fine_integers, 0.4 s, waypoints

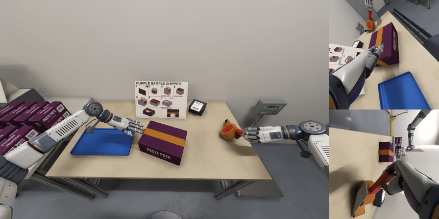R 483 -466 162, 64 28 -72, -36 93 4, 16, tips 4 34 122, 21 62 124, 3 69 126, -13 61 122, -28 63 109. L 501 228 147, -1 -1 -100, -8 100 -1, 30, tips 57 -103 74, 26 -143 97, 5 -153 102, -18 -145 97, -40 -123 85. Base. Head 0 43. Camera 132 1 688, 73 0 -68, 0 -100 0
48331,-46584,16243,-4130,23472,2275,1623,389,3397,12248,2104,6160,12392,306,6879,12566,-1261,6082,12170,-2791,6284,10918,50090,22826,14659,1271,-31331,145,2985,5742,-10338,7402,2629,-14339,9692,456,-15306,10200,-1773,-14452,9710,-3991,-12261,8524,0,0,0,-3,7489

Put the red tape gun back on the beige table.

46944,-46737,9683,-3470,22232,2913,197,2289,6597,10848,2028,4688,11909,441,5157,11900,-1263,6119,12171,-2785,6282,10919,50143,22759,14620,1292,-31332,102,2901,5611,-10353,7362,2627,-14337,9696,439,-15241,10248,-1773,-14439,9724,-3970,-12218,8563,-6,6,2,16,7489
